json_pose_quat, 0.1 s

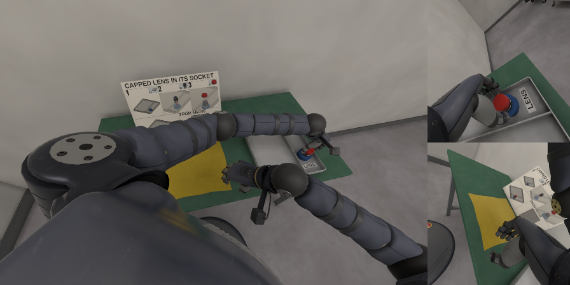R 285 77 125, 1 0 -100, 0 100 0, 38, tips 15 22 124, 21 75 125, 4 76 125, -12 78 122, -27 80 109. L 643 -110 68, 0 0 -100, -81 58 0, 51, tips 15 -14 124, 21 -80 125, 4 -80 125, -13 -80 122, -28 -82 109. Base. Head 36 56. Camera 108 41 637, 45 33 -83, 58 -81 0
{"right": {"position": [0.285, 0.077, 0.125], "rotation": [0.003, -0.001, 1.000, -0.001], "gripper": 0.038, "thumb": [0.015, 0.022, 0.124], "index": [0.021, 0.075, 0.125], "middle": [0.004, 0.076, 0.125], "ring": [-0.012, 0.078, 0.122], "little": [-0.027, 0.080, 0.109]}, "left": {"position": [0.643, -0.110, 0.068], "rotation": [0.002, -0.457, 0.889, 0.000], "gripper": 0.051, "thumb": [0.015, -0.014, 0.124], "index": [0.021, -0.080, 0.125], "middle": [0.004, -0.080, 0.125], "ring": [-0.013, -0.080, 0.122], "little": [-0.028, -0.082, 0.109]}, "base": [0.000, 0.000, 0.000], "head": [0.623, 0.977]}

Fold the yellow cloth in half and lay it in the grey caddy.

{"right": {"position": [0.284, 0.077, 0.125], "gripper": 0.046, "thumb": [0.015, 0.016, 0.124], "index": [0.021, 0.077, 0.125], "middle": [0.004, 0.077, 0.125]}, "left": {"position": [0.639, -0.105, 0.096], "index": [0.021, -0.081, 0.125]}}
